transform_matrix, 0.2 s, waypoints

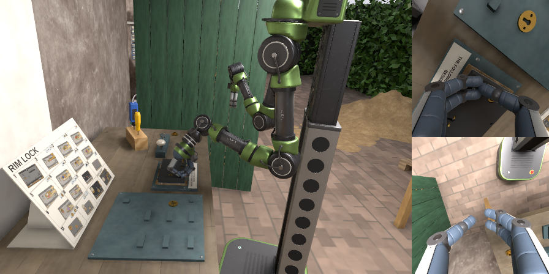R 325 -469 182, -1 0 -100, -8 100 0, 16, tips 0 -17 146, 12 16 147, -12 16 146. L 407 242 38, 10 11 -99, 67 73 15, 0, tips 0 6 129, 12 -5 131, -12 -5 130. Base. Camera 65 1178 616, 23 -90 -37, -96 -27 6
right matrix: -0.997 -0.081 -0.005 0.325 -0.081 0.997 0.001 -0.469 0.005 0.001 -1.000 0.182; gripper: 0.016; thumb: 0.000 -0.017 0.146; index: 0.012 0.016 0.147; middle: -0.012 0.016 0.146
left matrix: -0.736 0.670 0.097 0.407 0.677 0.728 0.108 0.242 0.001 0.145 -0.989 0.038; gripper: 0.000; thumb: 0.000 0.006 0.129; index: 0.012 -0.005 0.131; middle: -0.012 -0.005 0.130
base: 0.000 0.000 0.000

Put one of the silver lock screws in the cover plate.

right matrix: -0.996 -0.093 -0.004 0.325 -0.093 0.996 -0.001 -0.469 0.004 0.000 -1.000 0.182; middle: -0.012 0.015 0.146
left matrix: -0.731 0.674 0.106 0.408 0.682 0.725 0.099 0.243 -0.010 0.145 -0.989 0.038; index: 0.012 -0.005 0.130; middle: -0.012 -0.006 0.130
